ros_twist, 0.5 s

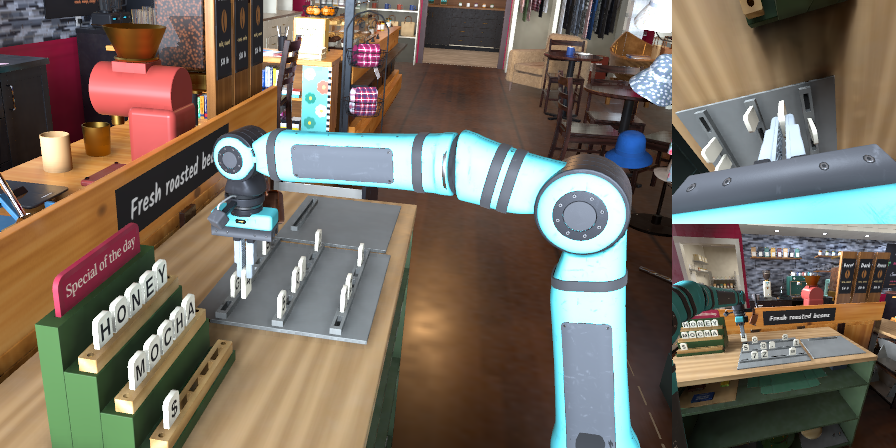R 709 113 108, 1 -3 -100, 91 41 0, 7. Base. Camera -20 912 624, 52 -77 -36, -82 -57 5

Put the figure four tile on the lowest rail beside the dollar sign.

twist: {linear: {x: -0.105, y: 0.222, z: 0.007}, angular: {x: -0.04, y: -0.02, z: 0.00}}
gripper: {position: 0.000}
cmd_vel: {linear: {x: 0.000, y: 0.000}, angular: {z: 0.000}}
